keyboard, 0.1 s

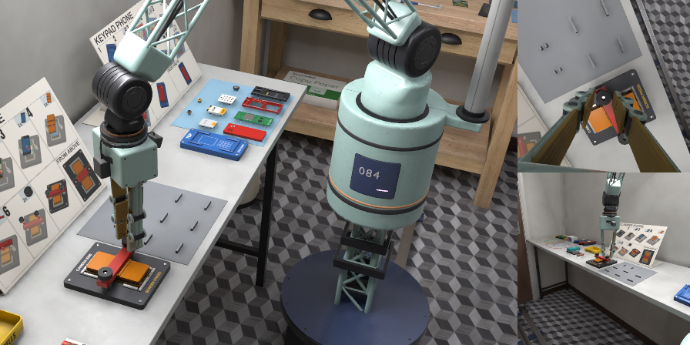R -206 975 1180, 0 100 0, 61 0 -79, 37. Camera 1051, 4 56 83, 100 -7 0

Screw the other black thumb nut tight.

> q9
